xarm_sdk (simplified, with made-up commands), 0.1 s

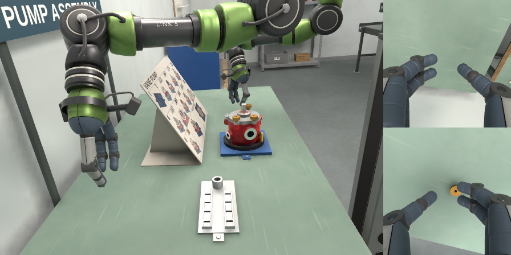R 398 -158 916, 6 0 -100, 62 -78 4, 29, tips 0 -24 145, 12 23 146, -12 23 146. L 560 586 1053, 0 0 -100, -27 96 0, 30, tips 0 24 145, 12 -23 147, -12 -23 146. Base. Camera 280 959 1319, 26 -87 -41, -97 -24 -9
right.set_servo_cartesian([398.4, -157.7, 916.1, 177.9, -2.6, 38.7])
right.set_gripper_position(199)
right.move_thumb(0.0, -23.9, 145.1)
right.move_index(11.5, 22.7, 146.4)
right.move_middle(-11.5, 22.5, 146.1)
left.set_servo_cartesian([559.9, 585.8, 1053.2, 179.9, -0.2, -164.5])
left.set_gripper_position(203)
left.move_thumb(0.0, 24.3, 145.2)
left.move_index(11.5, -22.8, 146.6)
left.move_middle(-11.5, -23.0, 146.2)
base.move(0.0, 0.0, 0.0)

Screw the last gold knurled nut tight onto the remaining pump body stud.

right.set_servo_cartesian([395.0, -179.9, 910.6, 180.0, 0.0, 25.6])
right.move_thumb(0.0, -24.0, 145.0)
right.move_index(11.5, 22.8, 146.1)
right.move_middle(-11.5, 22.2, 146.0)
left.set_servo_cartesian([559.8, 585.8, 1053.2, 179.9, -0.2, -164.5])
left.move_thumb(0.0, 24.4, 145.2)
left.move_index(11.5, -22.6, 146.6)
left.move_middle(-11.5, -23.1, 146.1)
base.move(-0.1, 0.0, 0.0)
